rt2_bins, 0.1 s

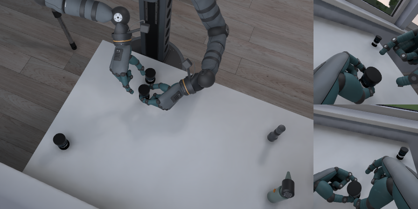R 420 154 129, 4 50 -87, 100 -7 0, 44, tips 15 7 124, 15 87 125, 6 44 75, -10 40 66, -21 39 60. L 420 186 64, -2 -89 -46, -100 2 1, 19, tips 15 -23 124, 16 -69 125, 6 -45 63, -10 -42 56, -22 -41 51. Camera 873 413 1105, -38 -15 -91, -40 92 1

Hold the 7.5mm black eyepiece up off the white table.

0 128 128 128 128 128 128 140 128 128 128 128 128 128 128 128 128 128 128 128 128 128 128 128 128 128 128 128 128 245 128 128 128 128 128 128 128 128 128 128 128 128 128 128 128
